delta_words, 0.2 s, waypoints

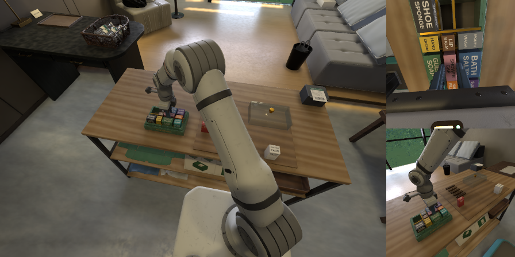R -129 678 573, 1 100 0, 20 0 98, 22. Base. Camera 770, 0 82 57, 100 0 0

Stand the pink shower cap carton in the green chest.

R right 0 open 15 B500500500
